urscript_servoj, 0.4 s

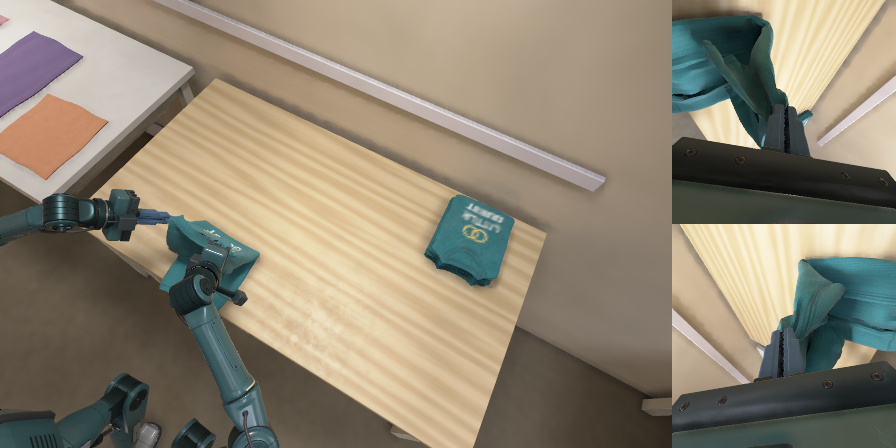R joints 80 33 -62 96 -119 74 140, 605 -88 1003, 62 33 -71, -75 -1 -66, 3. L joints 82 38 -65 95 -111 65 136, 606 92 1011, 60 -44 -67, 75 1 67, 3. Torso joints 297. Base. Camera 414 -474 1844, 42 20 -89, 49 -87 3
servoj([1.3999, 0.5790, -1.0813, 1.6708, -2.0723, 1.2977, 2.4428]) # right
rq_move(248) # right
servoj([1.4317, 0.6547, -1.1284, 1.6638, -1.9294, 1.1398, 2.3821]) # left
rq_move(248) # left
set_torso([0.297])
set_base([0.000, 0.000, 0.0000])

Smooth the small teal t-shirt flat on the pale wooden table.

servoj([1.3049, 0.6755, -1.0865, 1.8807, -2.1894, 1.2348, 2.5399]) # right
rq_move(251) # right
servoj([1.3497, 0.7450, -1.1367, 1.8680, -2.0624, 1.0797, 2.4949]) # left
rq_move(254) # left
